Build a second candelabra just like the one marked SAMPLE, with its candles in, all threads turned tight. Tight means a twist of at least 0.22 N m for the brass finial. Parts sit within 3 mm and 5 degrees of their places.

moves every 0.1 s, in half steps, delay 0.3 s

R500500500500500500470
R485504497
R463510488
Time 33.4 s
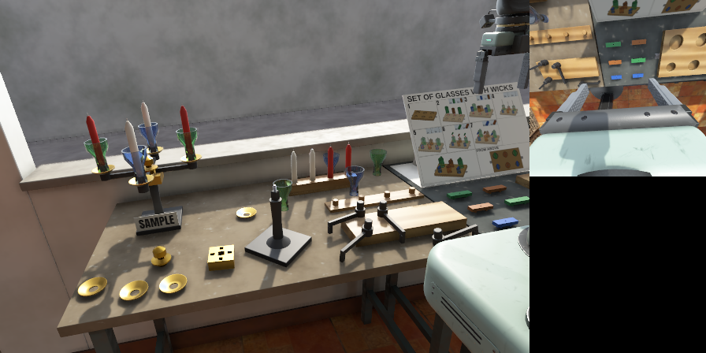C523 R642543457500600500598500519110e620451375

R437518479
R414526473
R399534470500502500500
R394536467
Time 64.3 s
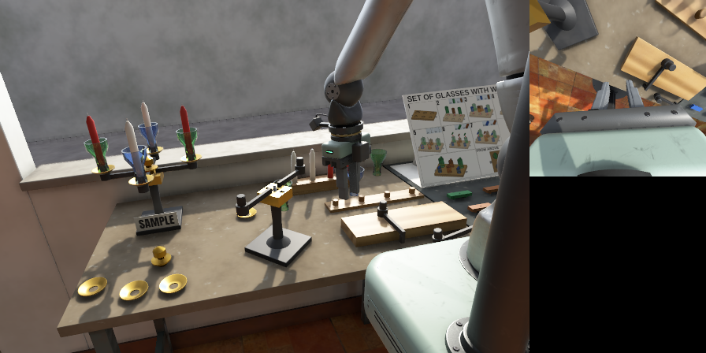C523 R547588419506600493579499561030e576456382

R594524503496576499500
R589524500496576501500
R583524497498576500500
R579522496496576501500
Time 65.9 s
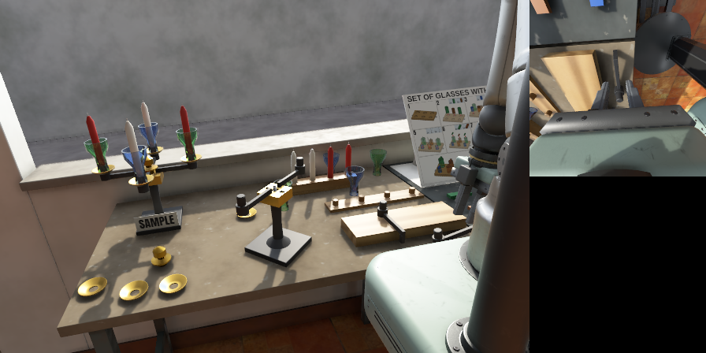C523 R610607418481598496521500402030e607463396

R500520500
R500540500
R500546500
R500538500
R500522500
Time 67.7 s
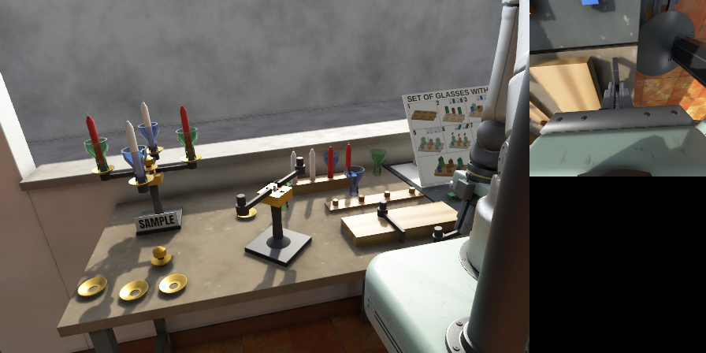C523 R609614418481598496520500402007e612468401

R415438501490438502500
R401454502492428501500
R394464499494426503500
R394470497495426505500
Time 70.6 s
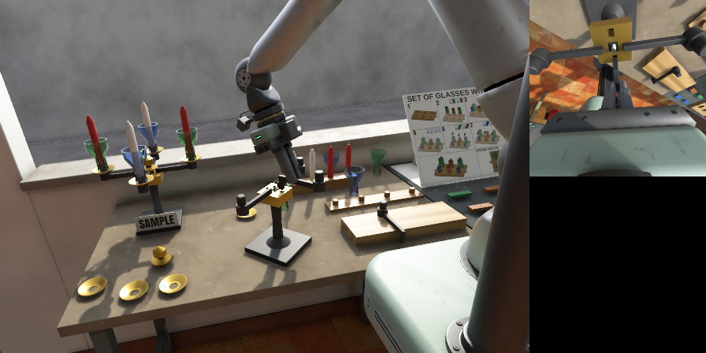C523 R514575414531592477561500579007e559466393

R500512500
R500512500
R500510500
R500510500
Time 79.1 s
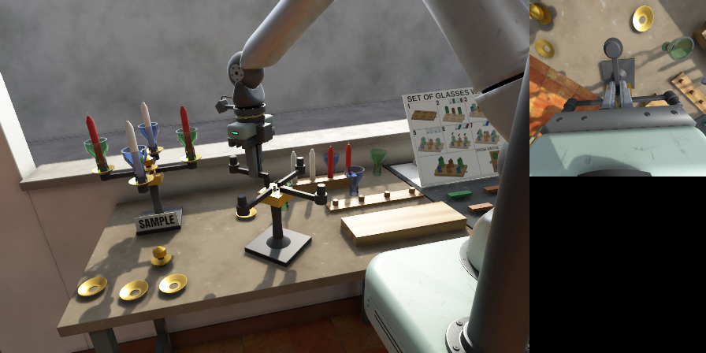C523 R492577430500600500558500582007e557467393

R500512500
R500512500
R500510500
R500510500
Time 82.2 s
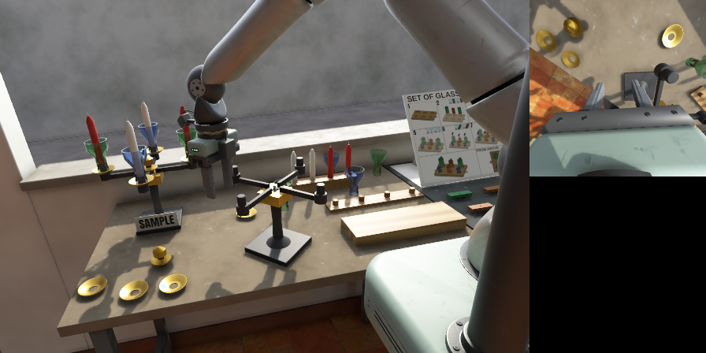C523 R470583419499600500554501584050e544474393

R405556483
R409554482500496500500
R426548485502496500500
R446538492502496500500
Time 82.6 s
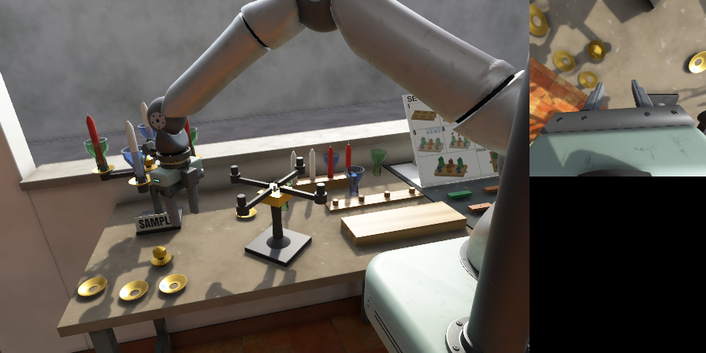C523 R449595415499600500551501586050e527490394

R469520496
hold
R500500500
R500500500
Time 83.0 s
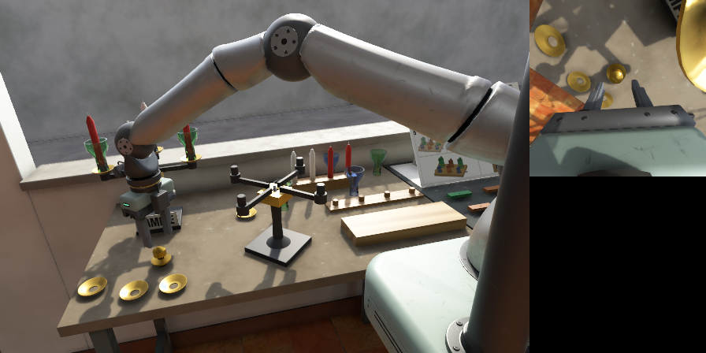C523 R434605412500600500549500587050e514507392

R500502500
R500518500
R500540500
R498550500
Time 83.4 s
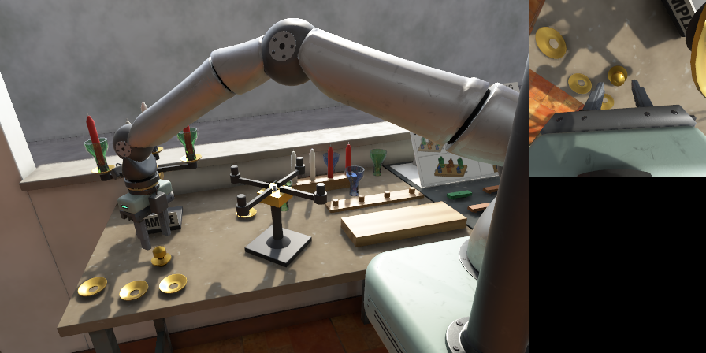C523 R434605412500600500549500587050e513509392

R498548500
R500530500
R502512500
hold
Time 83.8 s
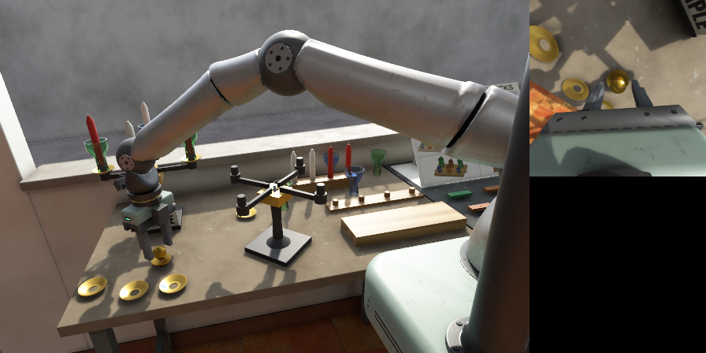C523 R433613412500600500549500587050e512513392

hold
R500500502500500500460
R500500500500500500460
R500500500500500500460
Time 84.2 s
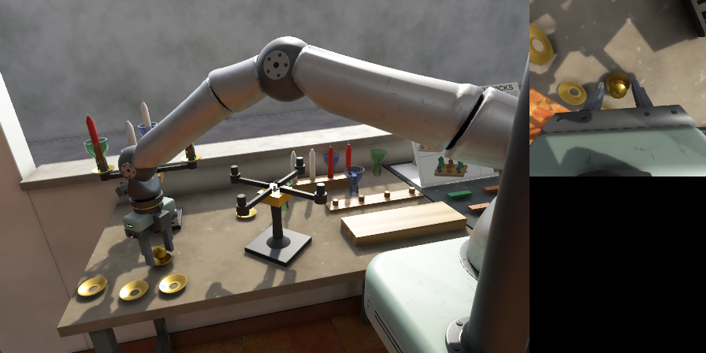C523 R433616412500600500549500587050e511515392

hold
R500498500
R504476501500496500500
R513448502500488498500
R536430506500470498500
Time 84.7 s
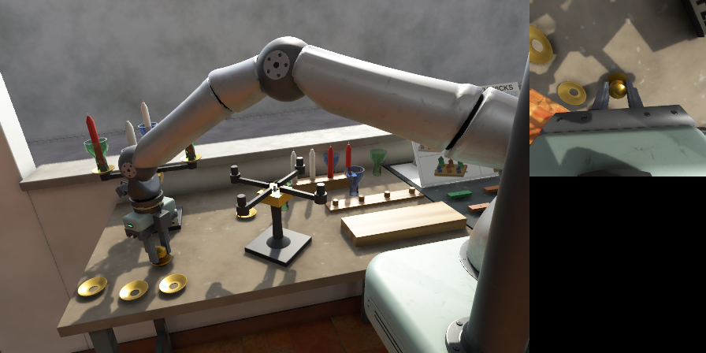C523 R434616412500600500549500587029e511515392

R563428509499448496500
R584428515501434494500
R592432514501426494500
R596434515501424496500
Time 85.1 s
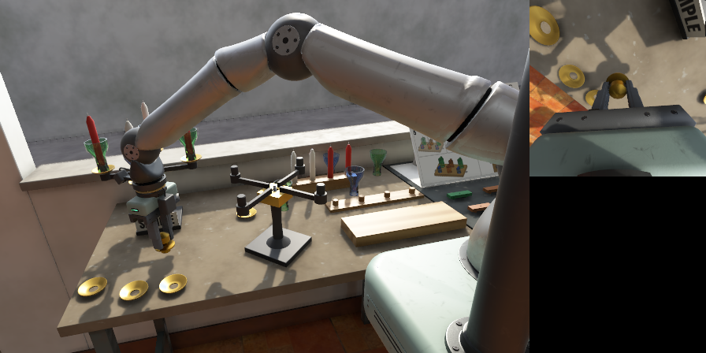C523 R439605413501600500533499594029e515507393

R599434516501422496500e591424522
R601434516500422498500e597430517
R601436516500422498500e599434508
R598440514500424498500e598440502
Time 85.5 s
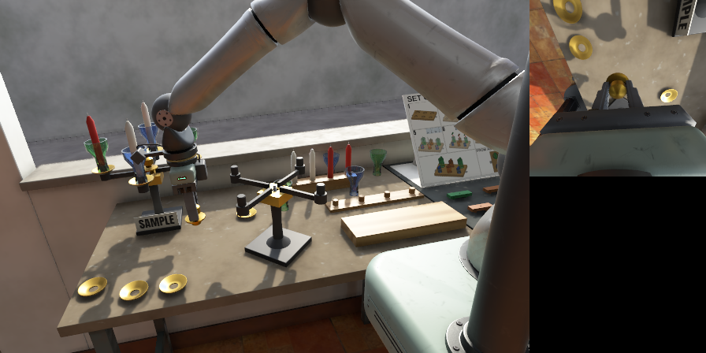C523 R459590416503600503478498598029e531488397

R594446515498424500500e595448499
R588454514496422501500
R582462513496424499500
R571476511496428499500
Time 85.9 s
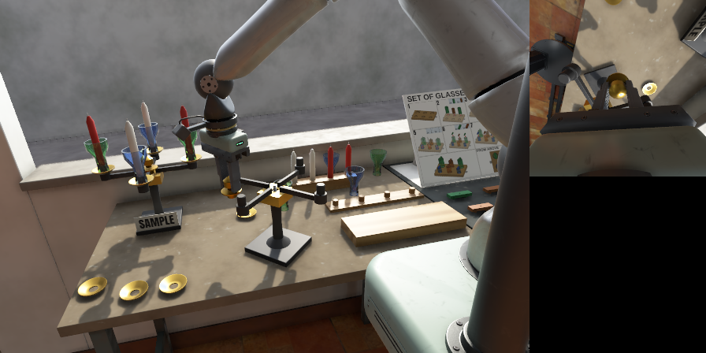C523 R481577419502600505428498569029e553473400

R561490509494432499500
R542506505496450499500
R523520502498470498500
R508516501498486500500
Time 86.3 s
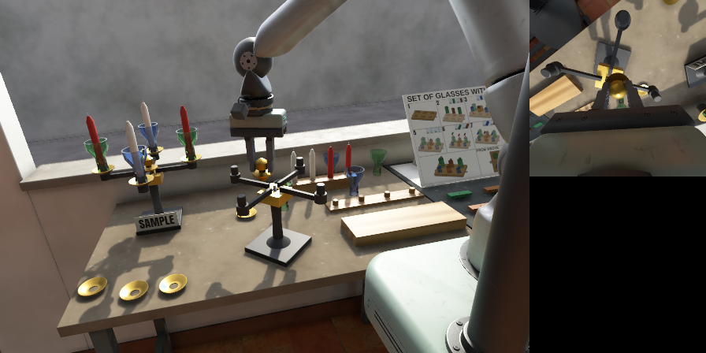C523 R498570422500600502402499519029e571465399

R502506502500496500500
hold
R498500500500500500500
hold
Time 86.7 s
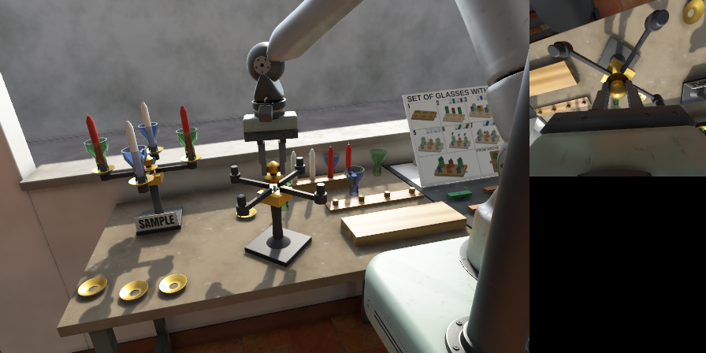C523 R503573423500600500400500499029e576466401

hold
R500502500
R502504502502500502500
R502508502
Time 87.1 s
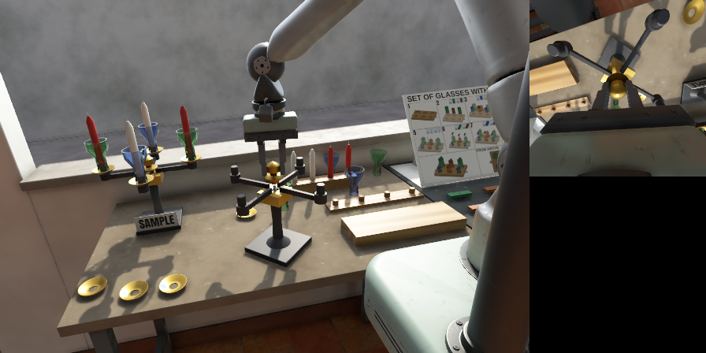C523 R503573423500600500400500499029e576466402

R500510500
R498510500
R500500500
hold
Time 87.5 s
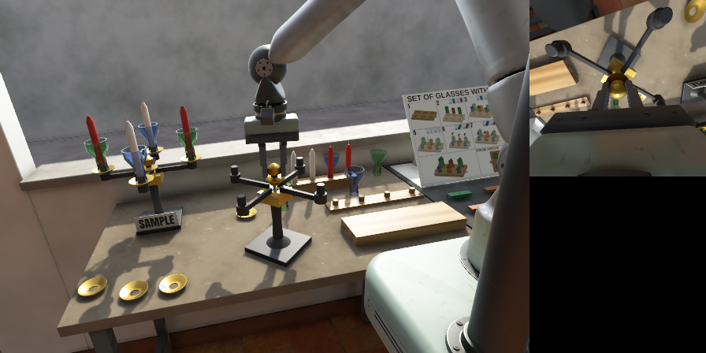C523 R503575423499600501400499499029e576466402

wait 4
R498492498502500500500
R498486498
R500488498502498500500
hold
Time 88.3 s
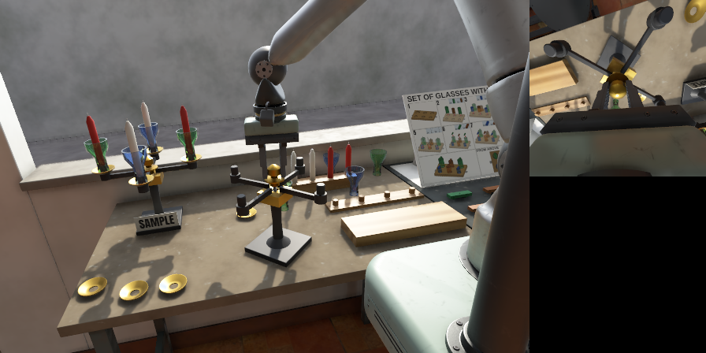C523 R503575423499600501400499499029e576466402

R500498500
hold
hold
R500502502
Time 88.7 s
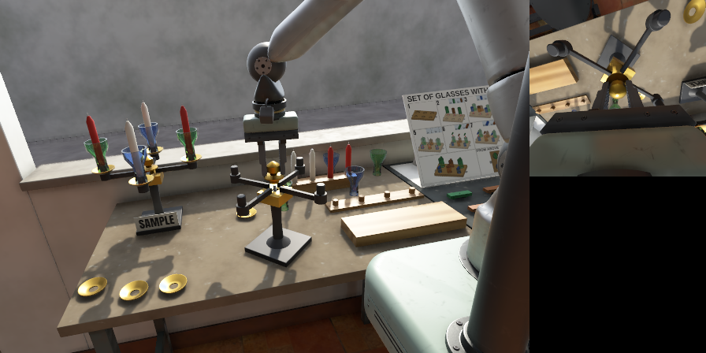C523 R503573423499600502400499498029e576465400

R500506502
R500508500
R500510500
R500510500
R500510500
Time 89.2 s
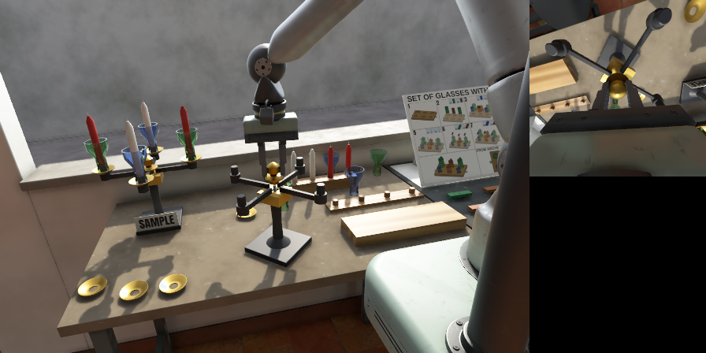C523 R503574423499600502400499498029e576466401

R500500500
hold
hold
hold
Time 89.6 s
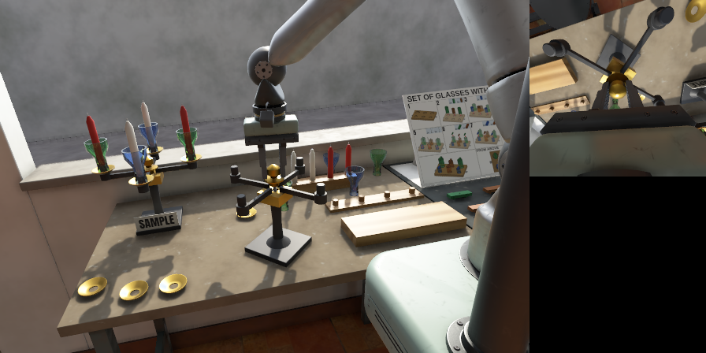C523 R503575423499600503400499498029e575466401

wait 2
R500492498
R499486496500502500500
R500488498
hold
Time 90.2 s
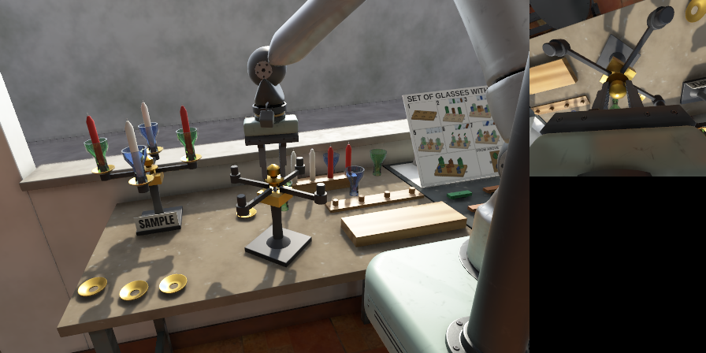C523 R503575423499600502400500498029e576466401

hold
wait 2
R500502502
R500506502
R500508502
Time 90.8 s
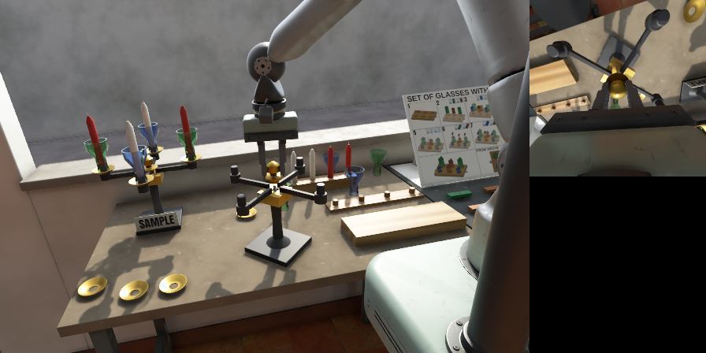C523 R503573423499600502400499499029e576465400

R500510500
R500510500
R500510498
R500500500
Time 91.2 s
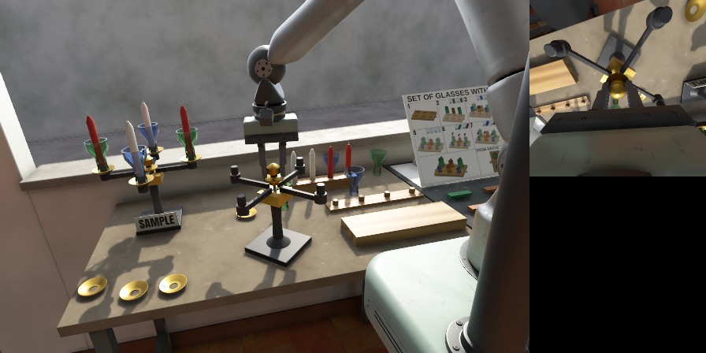C523 R503574423499600503400499499029e576466401

hold
hold
hold
hold
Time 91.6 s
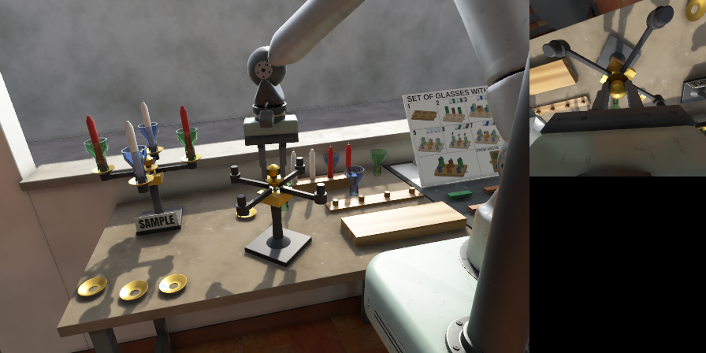C523 R503575423499600503400499499029e575466401

hold
R500492498
R501486496
R502488498500498502500
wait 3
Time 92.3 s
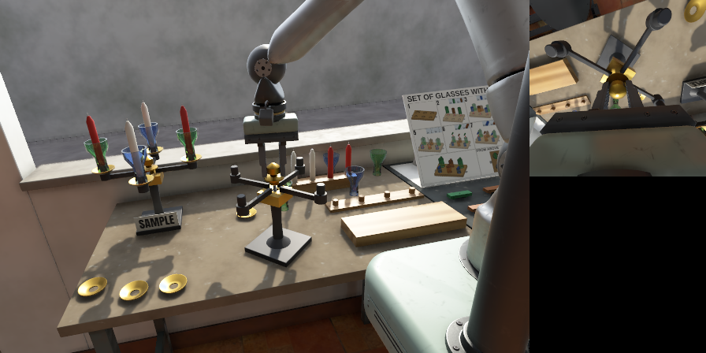C523 R503573423499600502400499499029e576465400

R498502500496500499500
R498506500493500497500
hold
R500502500
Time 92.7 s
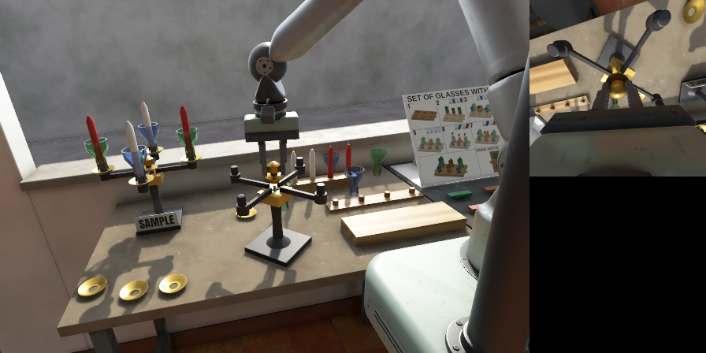C523 R503573423499600503400499498029e577465400

hold
hold
hold
R502500500
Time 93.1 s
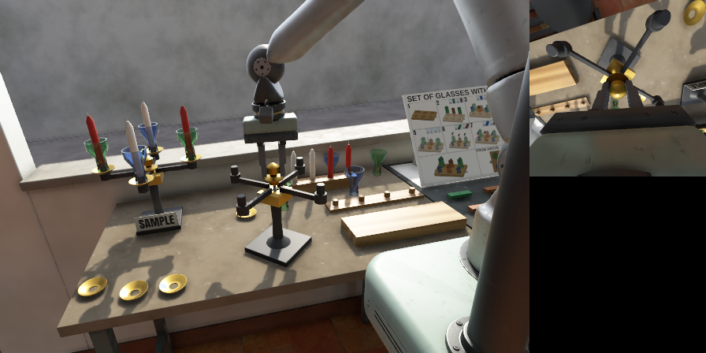C523 R502574423500600500400500498029e576467402

hold
R502502500
R500504500
R500506500
R500506500
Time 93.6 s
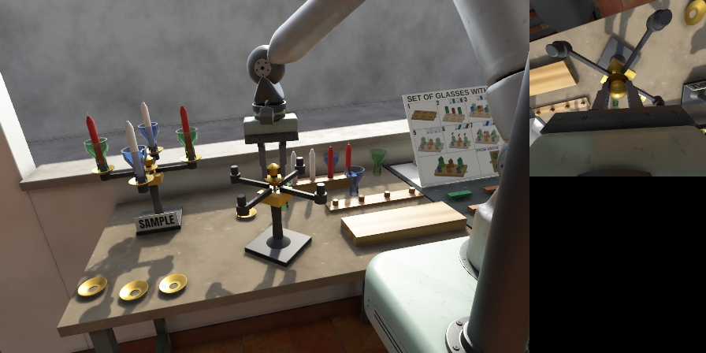C523 R503574423500600500400500498029e576467402

R500508498
R500510498
R500508500
R500498500
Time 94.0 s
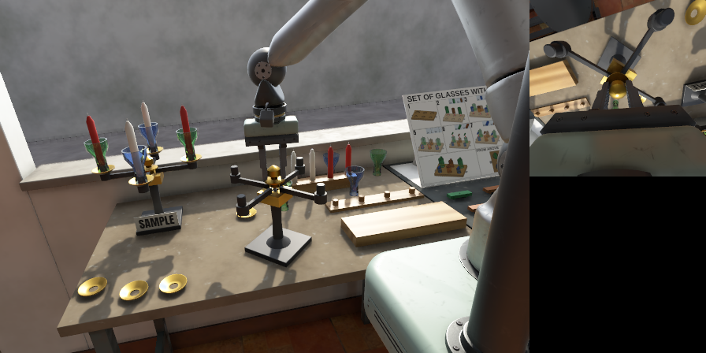C523 R503576423500600500400500498029e576467403

hold
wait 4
R500498500500516498504
R500498500500534498500
R500498500500554498500
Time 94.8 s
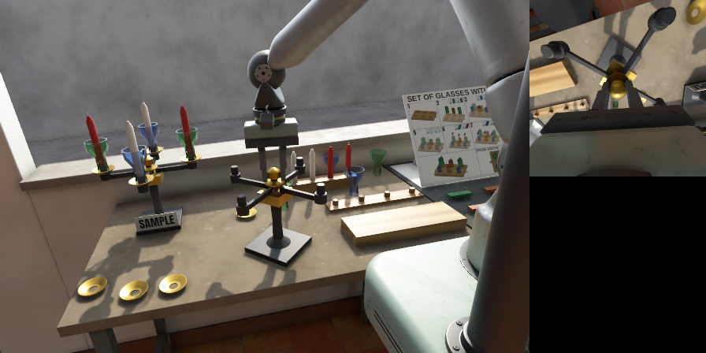C523 R503577423500600500400500498029e575467403

R500498500502572498500
R500498500502590498500
R500498500500602498500
R500498500500606500500
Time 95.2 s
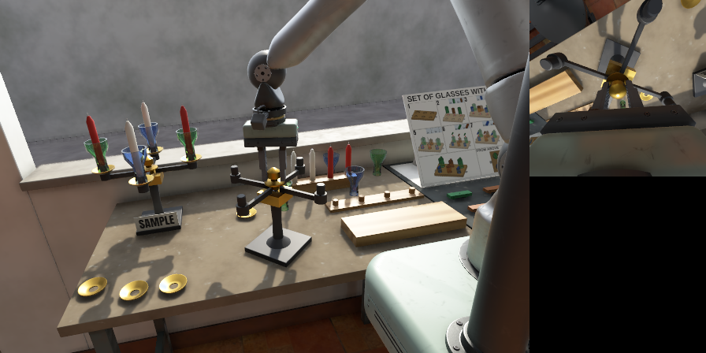C523 R503577423500600500402500522029e574466401

R500498500500606500500
R500498500500606500500
R500498500500608500500
R500498500500608500500
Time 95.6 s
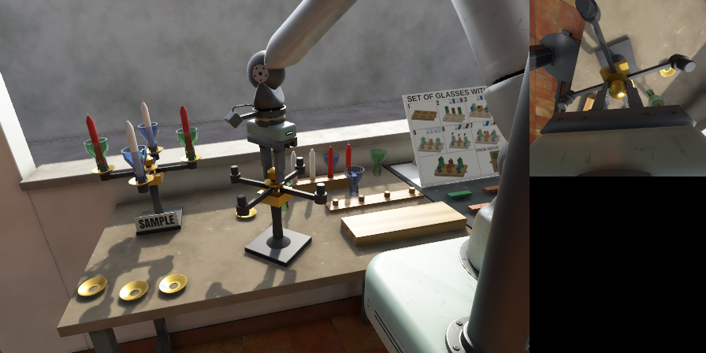C523 R503577423500600500443500582029e569463395

R500498500500608500500
R500498500500608500500
R500498500500606500500
R500498500500606500500
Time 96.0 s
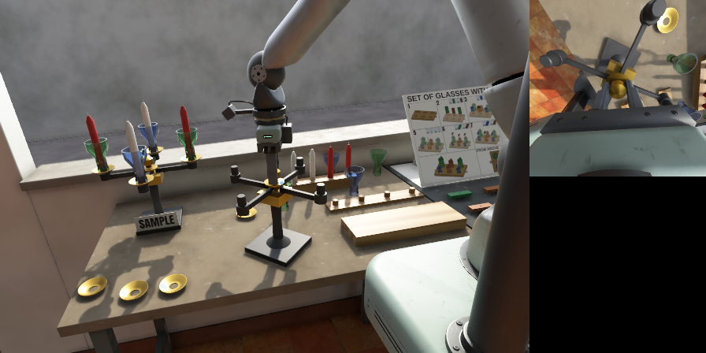C523 R503577423500600500521500598029e565462389

R500498500500608500500
R500498500500608500500
R500498500500608500500
R500498500500606500500
